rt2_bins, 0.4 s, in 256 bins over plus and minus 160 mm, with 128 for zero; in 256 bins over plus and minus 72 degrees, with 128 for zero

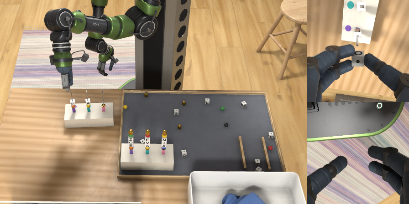R 73 -199 505, 0 0 -100, 100 0 0, 27, tips 0 -23 145, 12 22 147, -12 22 147. L 599 136 1009, 0 0 -100, 70 71 0, 10, tips 0 15 145, 12 -13 146, -12 -12 146. Base. Camera 1283 1043 2102, -54 -42 -73, -63 78 2

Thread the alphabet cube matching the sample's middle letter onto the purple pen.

0 128 128 128 128 128 128 200 128 128 128 128 128 128 128 128 128 123 131 123 128 128 128 255 128 128 128 128 128 128 128 128 128 128 128 128
